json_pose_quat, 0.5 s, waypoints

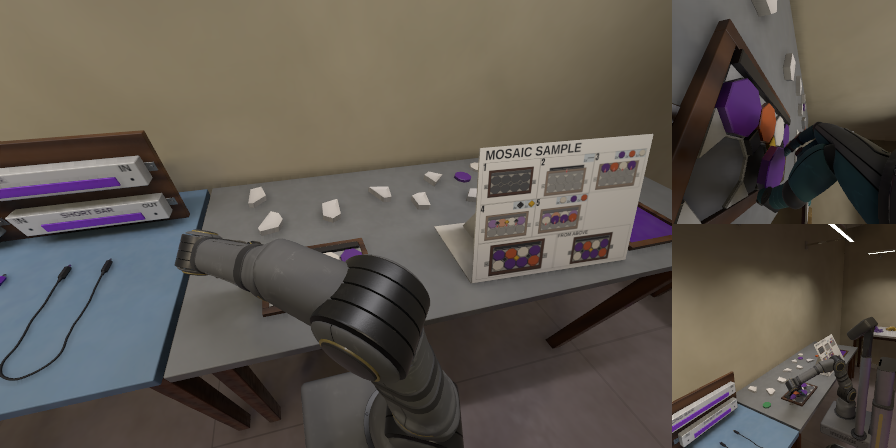R 325 142 892, -40 -51 -76, 70 -70 10, 34, tips 13 7 104, 12 69 105, 5 38 53. Base. Head -12 44. Camera 20 142 1345, 70 -15 -69, -21 -98 0
{"arm": {"position": [0.325, 0.142, 0.892], "rotation": [0.175, 0.874, 0.344, -0.296], "gripper": 0.034, "thumb": [0.013, 0.007, 0.104], "index": [0.012, 0.069, 0.105], "middle": [0.005, 0.038, 0.053]}, "base": [0.000, 0.000, 0.000], "head": [-0.211, 0.766]}

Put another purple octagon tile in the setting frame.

{"arm": {"position": [0.325, 0.142, 0.882], "rotation": [0.180, 0.878, 0.332, -0.295], "gripper": 0.019, "thumb": [0.014, 0.020, 0.104], "index": [0.013, 0.056, 0.104]}}
